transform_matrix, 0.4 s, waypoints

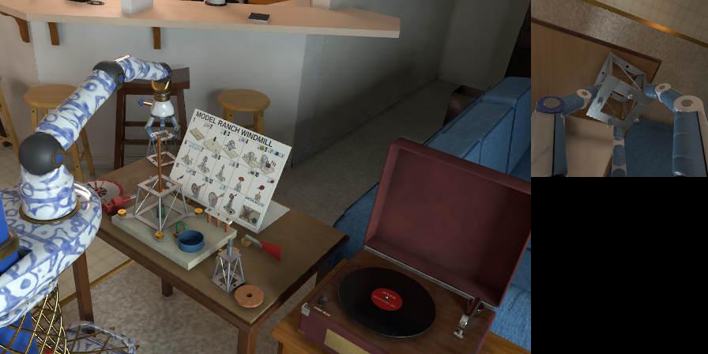R 694 45 121, 0 0 -100, 89 -45 0, 75, tips 0 -43 146, 42 23 146, -41 22 146. Base. Camera -813 -949 1009, 81 30 -51, 39 -92 8
matrix: 0.453 0.891 0.005 0.694 0.891 -0.453 0.001 0.045 0.003 0.004 -1.000 0.121; gripper: 0.075; thumb: 0.000 -0.043 0.146; index: 0.042 0.023 0.146; middle: -0.041 0.022 0.146
base: 0.000 0.000 0.000

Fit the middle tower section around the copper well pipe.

matrix: 0.453 0.891 0.005 0.674 0.891 -0.453 0.001 0.035 0.003 0.004 -1.000 0.184; gripper: 0.061; thumb: 0.000 -0.033 0.145; index: 0.027 0.016 0.144; middle: -0.025 0.017 0.143
